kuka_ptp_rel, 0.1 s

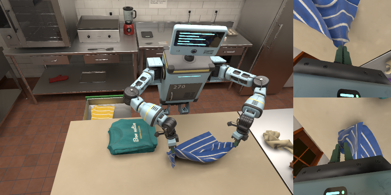R joints 108 40 -101 90 89 -65 -36, 567 -198 994, 22 17 -96, -98 8 -20, 13. L joints 116 40 -119 89 -86 64 -107, 551 257 966, 14 0 -99, -41 91 -6, 2. Torso joints 490. Base. Camera 1169 -465 2004, -74 11 -67, 12 99 3

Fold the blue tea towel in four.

R: GRIP(6.3)
L: GRIP(0.0)
